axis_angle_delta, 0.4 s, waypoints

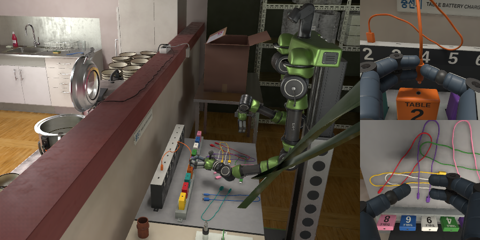R 289 -260 188, 0 2 -100, -17 98 2, 25, tips 0 -22 130, 12 20 130, -12 20 130. L 574 93 145, 99 1 12, 1 -100 -4, 2, tips 0 9 126, 12 -9 130, -12 -10 130. Base. Camera 360 1747 1097, 15 -91 -39, -99 -17 1

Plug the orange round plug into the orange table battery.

right gripper: 2.5; thumb: 0.0 0.0 0.0; index: 0.0 0.1 0.0; middle: 0.0 0.1 0.0
left position: -0.2 0.0 -1.9; rotation: 0.51 -0.86 0.00 1.8; gripper: 0.0; thumb: 0.0 -1.0 -0.6; index: 0.0 0.9 -0.6; middle: 0.0 1.0 -0.6
